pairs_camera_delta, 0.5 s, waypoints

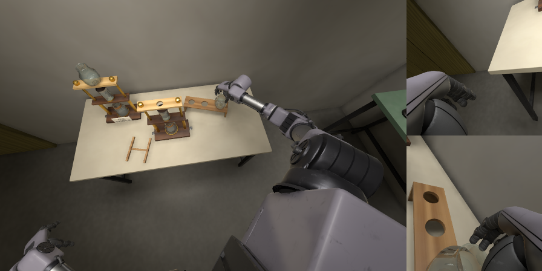R 119 -248 940, 0 39 92, -62 -72 31, 68, tips 15 6 124, 24 88 125, 5 88 125, -14 88 122, -36 87 110. L -600 422 621, 0 39 92, 81 55 -23, 96, tips 15 12 123, 26 -105 124, 5 -106 125, -16 -106 122, -40 -102 103. Base. Camera 932, 0 -39 -92

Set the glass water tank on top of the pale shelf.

R: grip=-20 thumb thumb_x=+1 thumb_y=+8 thumb_z=+0 index index_x=-1 index_y=-12 index_z=+0 middle middle_x=+0 middle_y=-11 middle_z=+0 ring ring_x=+1 ring_y=-11 ring_z=+0 little little_x=+2 little_y=-10 little_z=+0 | L: position x=+0 y=+0 z=+0 | base forward=+0 left=+0 turn_left=+0.0
